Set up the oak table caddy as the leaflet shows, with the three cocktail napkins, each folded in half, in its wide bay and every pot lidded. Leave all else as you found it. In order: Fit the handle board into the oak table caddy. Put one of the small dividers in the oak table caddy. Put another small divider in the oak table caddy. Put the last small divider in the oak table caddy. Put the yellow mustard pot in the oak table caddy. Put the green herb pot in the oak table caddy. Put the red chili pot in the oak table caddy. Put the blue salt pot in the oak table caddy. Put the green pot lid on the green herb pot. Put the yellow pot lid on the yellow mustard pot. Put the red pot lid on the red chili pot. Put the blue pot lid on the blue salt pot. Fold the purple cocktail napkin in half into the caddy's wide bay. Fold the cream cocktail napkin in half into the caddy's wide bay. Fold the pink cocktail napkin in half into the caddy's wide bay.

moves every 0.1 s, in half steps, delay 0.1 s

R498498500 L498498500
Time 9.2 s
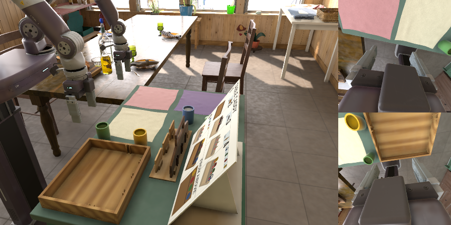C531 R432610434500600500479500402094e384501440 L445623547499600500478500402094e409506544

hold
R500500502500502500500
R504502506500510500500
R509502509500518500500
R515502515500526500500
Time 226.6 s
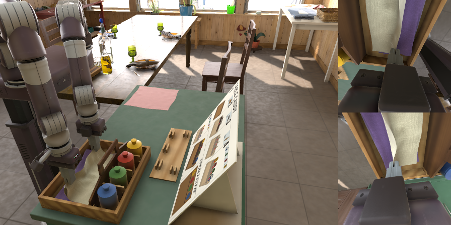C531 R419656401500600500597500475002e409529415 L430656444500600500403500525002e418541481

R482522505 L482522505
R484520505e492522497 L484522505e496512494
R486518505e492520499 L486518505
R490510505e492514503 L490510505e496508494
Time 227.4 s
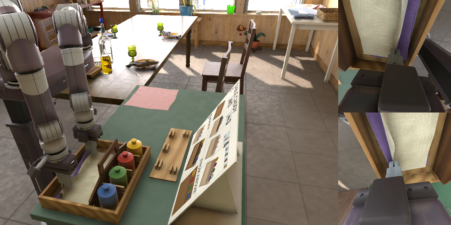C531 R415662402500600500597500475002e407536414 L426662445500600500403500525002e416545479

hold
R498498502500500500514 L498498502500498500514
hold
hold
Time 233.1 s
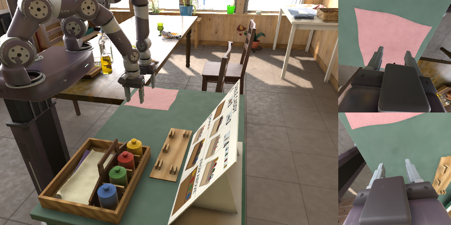C531 R461648524499600499597500474058e426534498 L471649567500600500403500526061e462521564

R530528584 L539524591
R528534582 L537532585
R528542578 L532538580
R525548568 L525546568
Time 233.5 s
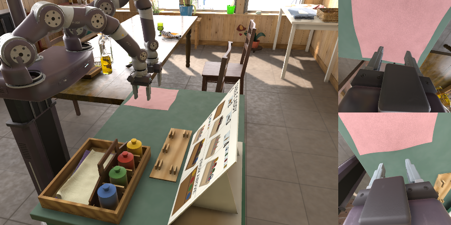C531 R467655542499600499597501474058e429547508 L479655585499600499403500526061e463528578

R518550555502502498500 L520550555
R513546537 L513546539
R508538521 L506538524
R503526510 L503526510
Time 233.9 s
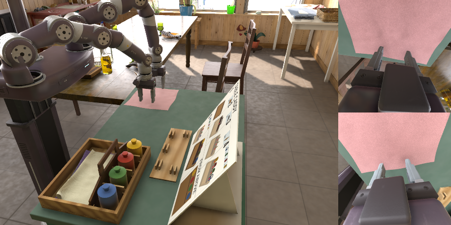C531 R471666553499600499596500473058e430568514 L483666597499600499404500526061e464542587

R500512502 L500512504
R500504500 L498504500
hold
hold
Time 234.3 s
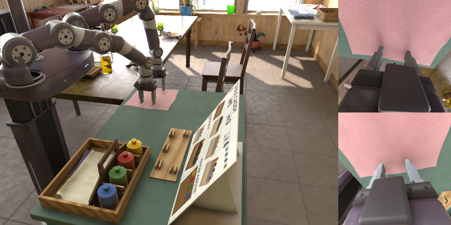C531 R471668554500600500596500473058e430571514 L483668597500600499404500526061e465544588

hold
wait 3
R496496494e504490504 L498496496
Re504488504 L498496494
hold
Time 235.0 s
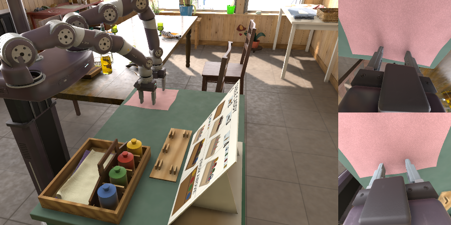C531 R471668553500600500596500473058e430570514 L483668597500600500404500526061e465544588

hold
hold
R498500498 L498500500
R496506498 L498504498
R496508498 L498506498
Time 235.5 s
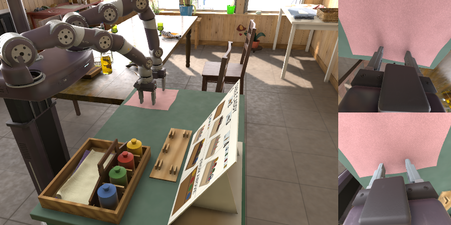C531 R471668553500600500596500473058e430569514 L483668597500600500404500526061e465544587

R498510498 L498506498
R498510496 L498506500
R498508498 L498508498500502500497
R498508498 L498506498
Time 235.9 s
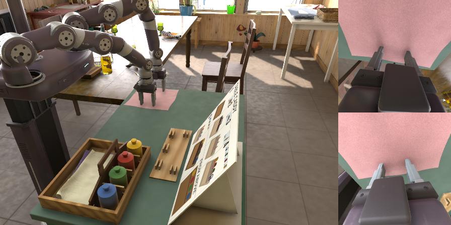C531 R471670553500600500596500473059e430572514 L483669597500600500403500526061e465545587

L498504500500500498490
hold
L500504498500500500510
R498506498
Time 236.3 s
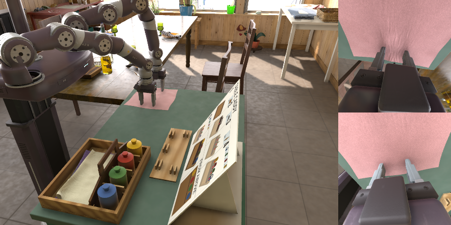C531 R471670553500600500596500473058e430573514 L483669597500600500404500526052e465545587

hold
hold
R498504498
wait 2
R498506498500500500497 L496504498500500498496
hold
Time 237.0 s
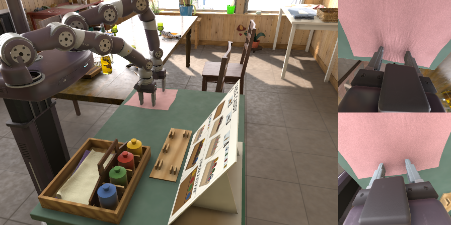C531 R471670553500600500596500473058e430572514 L483669597499600500404499526060e465545587

hold
R496504498
hold
R498506498
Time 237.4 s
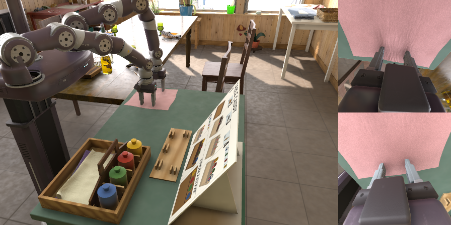C531 R471670553500600500596500473056e430572514 L483669597500600500404500526056e465545587

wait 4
R498504498
hold
hold
R498506498
hold
hold
hold
R498504498
hold
hold
R498506498
hold
hold
hold
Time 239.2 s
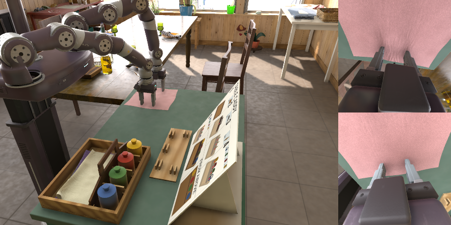C531 R471670553500600500596500473056e430573514 L483669597500600500404500526056e465545587

hold
R498504498
L500506498
hold
R498506498 L500504498
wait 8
R498504498
hold
R498506498
hold
hold
hold
hold
hold
hold
L500506498
hold
L500504498
hold
R498504498500500498496 L500504498500500500496
hold
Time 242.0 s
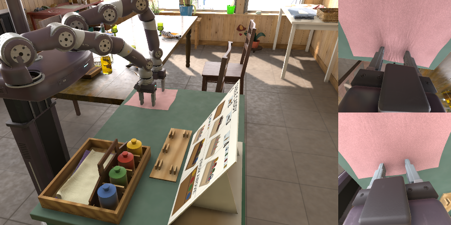C531 R471670553500600500596500473056e430573514 L483669597500600500404500526056e465545587

R498506498 L498504498498500498497
R498506498500500500500
R498506498500500500496 L498504498500500500497
hold
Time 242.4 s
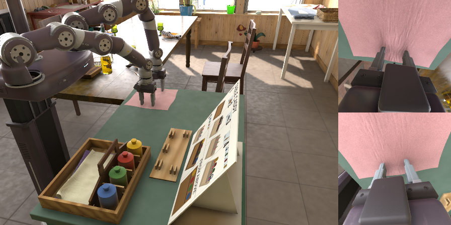C531 R471670553500600500596500473052e430572514 L483669597500600500404500526050e465545588

hold
hold
R498506496500500500495 L500506498500500498497
hold
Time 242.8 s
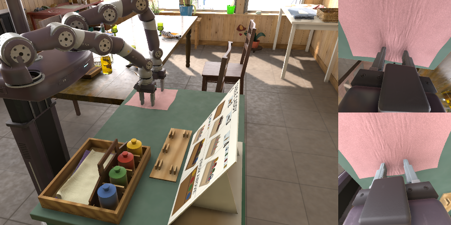C531 R471670553500600500596500473045e430573514 L483669597499600500404499526045e465545587

L500504498500500500497
hold
R498506496500500500496 L500504498500500498497
L500504498
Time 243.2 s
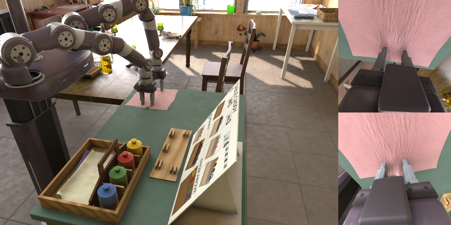C531 R471670553500600500596500473045e430572514 L483669597499600500404499526042e465545587

R498506496500500498497
hold
R498506496500500500497 L500504498500500500496
hold
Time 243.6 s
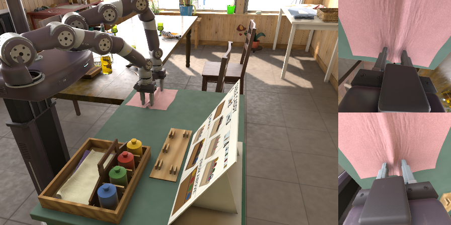C531 R471670553500600500596500473039e430572514 L483669597500600500404500526040e465545587

hold
hold
R500506496500500500496 L500504498500500498496
hold
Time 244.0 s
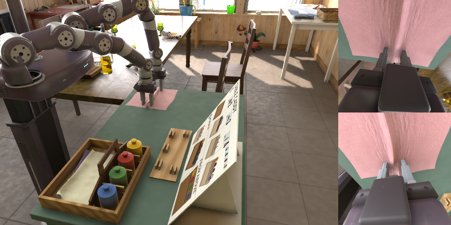C531 R471670553500600500596500473037e430572514 L483669597499600500404499526037e465545587

R498506498500500498497 L500506498500500500497
hold
R498506496500500500497 L500504498500500498497
hold
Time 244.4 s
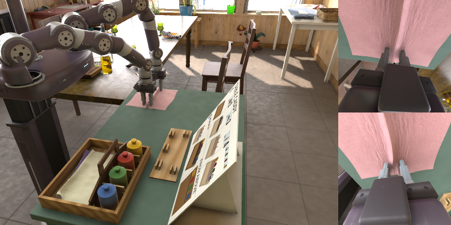C531 R471670553500600500596500473030e430572514 L483669597499600500404499526031e465545587

hold
hold
R500498498 L500498498500500500500
hold
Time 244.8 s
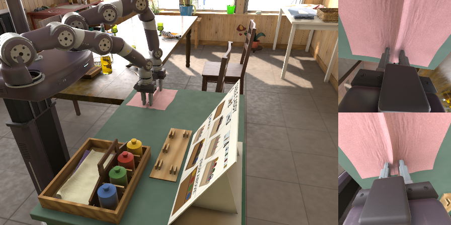C531 R471670553500600500596500473028e430572514 L483669597500600500404500526028e465545587

hold
hold
hold
R496500498 L498500498
R498504498 L498502498
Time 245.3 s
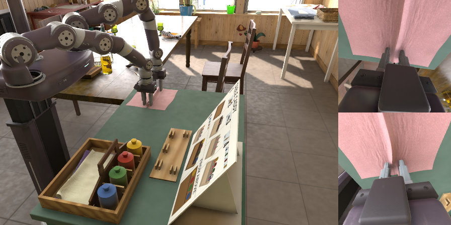C531 R471670553500600500596500473027e430572514 L483669597500600500404500526028e465545587

R498506498 L498504498
hold
hold
hold
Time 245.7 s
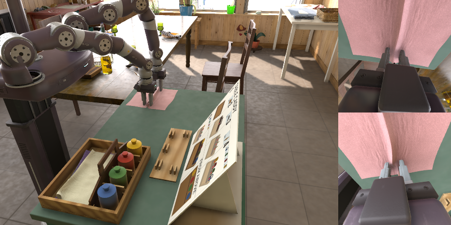C531 R471670553500600500596500473027e430572514 L483669597500600500404500526028e465545587

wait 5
R496504498
hold
hold
hold
R498506498
hold
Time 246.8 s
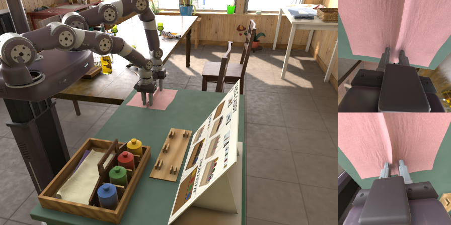C531 R471670553500600500596500473027e430572514 L483669597500600500404500526028e465545587

hold
hold
R496504498
hold
hold
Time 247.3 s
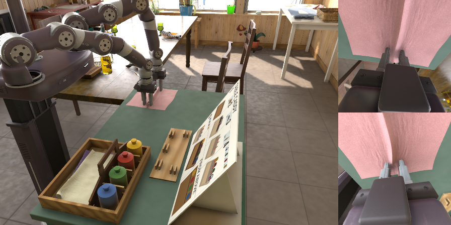C531 R471670553500600500596500473027e430572514 L483669597500600500404500526028e465545587

hold
R498506498
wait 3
R496504498
hold
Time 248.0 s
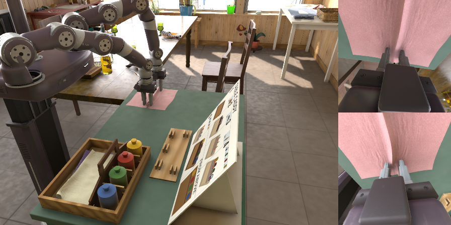C531 R471670553500600500596500473027e430572514 L483669597500600500404500526028e465545587

hold
R498506498
hold
hold
R496504498
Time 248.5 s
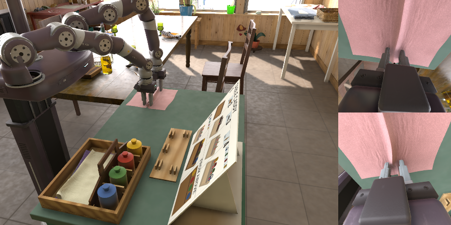C531 R471670553500600500596500473027e430572514 L483669597500600500404500526028e465545587

hold
hold
R498506498
hold
hold
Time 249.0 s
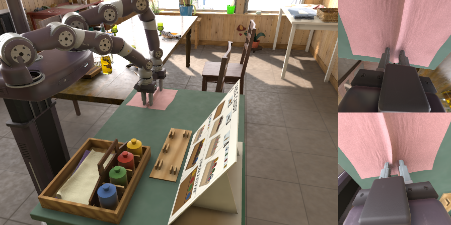C531 R471670553500600500596500473027e430572514 L483669597500600500404500526028e465545587

hold
R496504498
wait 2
R498506498
hold
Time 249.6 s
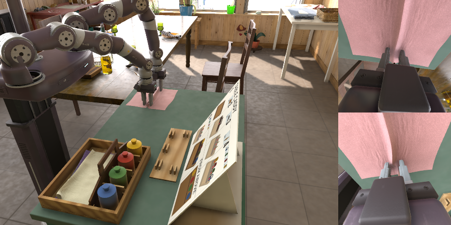C531 R471670553500600500596500473027e430572514 L483669597500600500404500526028e465545587

hold
R496504498
hold
hold
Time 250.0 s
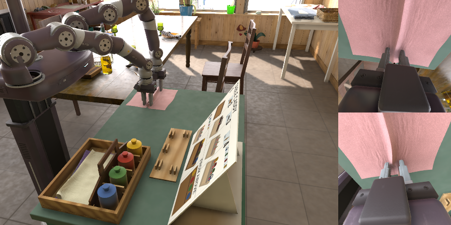C531 R471670553500600500596500473027e430572514 L483669597500600500404500526028e465545587

R498506498
hold
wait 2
R496504498
hold
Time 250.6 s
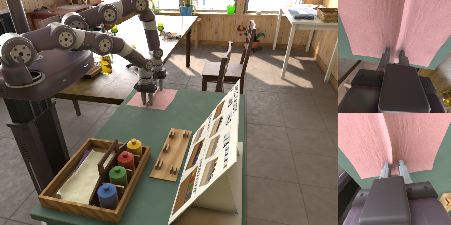C531 R471670553500600500596500473027e430572514 L483669597500600500404500526028e465545587

hold
R498506498
hold
R496506498500500500495 L498504498500500500495
R496504498
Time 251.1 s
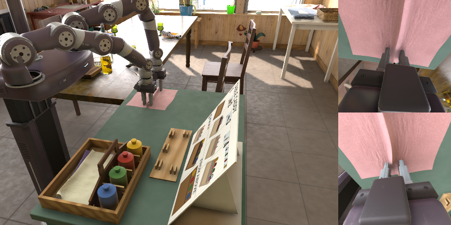C531 R471670553500600500596500473027e430572514 L483669597500600500404500526028e465545587

R498504498
hold
R498506498500500500495 L498504498500500498494
hold
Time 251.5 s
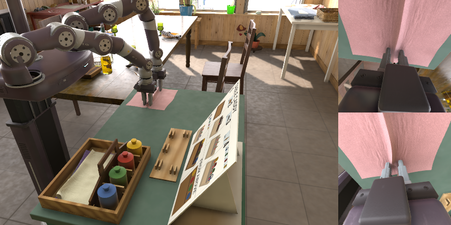C531 R471670553500600500596500473023e430572514 L483669597499600500404499526024e465545587

L498504498500500500500
hold
R498504498500500500494 L498504498500500500495
hold
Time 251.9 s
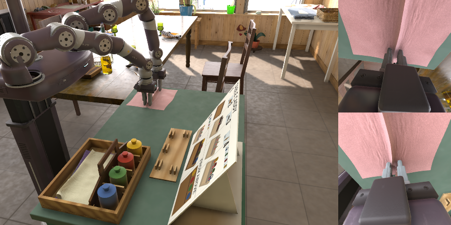C531 R471670553500600500596500473019e430573514 L483669597500600500404500527018e465545587

hold
hold
R498506498502500500493 L500504498500500500493
R498506498502500500493 L500504498500500500493
